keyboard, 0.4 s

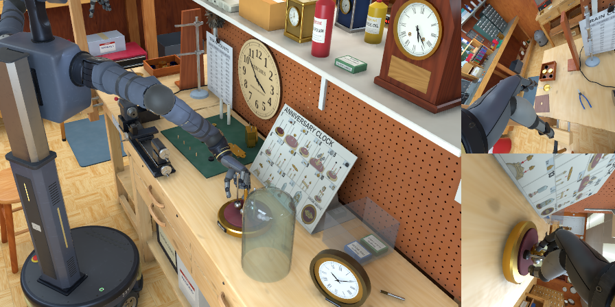R 25 1041 1356, -12 68 -73, 98 -2 -18, 22, tips 15 21 125, 15 72 126, 7 44 74, -10 40 66, -21 40 59. L -582 654 2196, 0 100 0, -48 0 -88, 96, tips 15 12 123, 21 -106 124, 4 -106 125, -13 -107 122, -28 -104 102. Base. Camera 1111, 0 54 84, 100 0 0

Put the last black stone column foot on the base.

R> a16 r6 w50 i7 e6 l3 little 0 -1 1
